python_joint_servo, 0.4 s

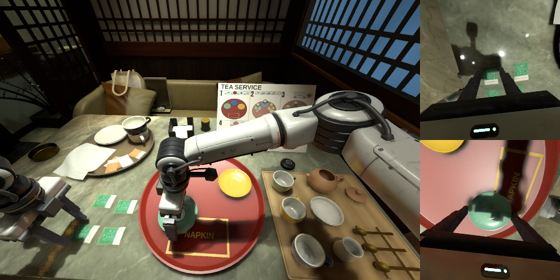R joints 93 0 -106 94 -89 68 7, 367 94 33, 1 10 -99, -100 7 0, 128. L joints 99 89 -113 124 -98 77 -57, 324 392 34, 1 0 -100, 100 -7 1, 55. Torso joints 288. Base. Camera 154 -2 515, 75 -1 -66, -2 -100 0
right.servo_j([1.616, -0.001, -1.844, 1.632, -1.556, 1.195, 0.125])
right.gripper.move(0.128)
left.servo_j([1.720, 1.550, -1.977, 2.172, -1.717, 1.352, -1.003])
left.gripper.move(0.055)
torso.move(0.288)
base.move(0.000, 0.000, 0.000)

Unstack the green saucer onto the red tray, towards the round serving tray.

right.gripper.move(0.117)
